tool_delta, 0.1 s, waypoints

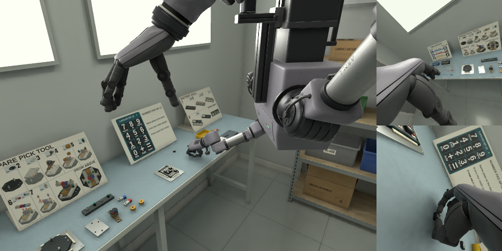R 16 755 1284, -2 92 40, -96 -13 26, 4, tips 16 32 108, 22 58 109, 5 43 70, -11 40 62, -27 37 56. L -90 128 429, 0 100 0, 100 0 -4, 96, tips 15 12 123, 26 -105 124, 5 -106 125, -16 -106 122, -40 -102 103. Base. Camera 759, -1 39 92, 100 3 0

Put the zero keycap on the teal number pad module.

R496502488500500500497t500507498i499494498m500500496r500500497l500500498 L500500500 B500499500
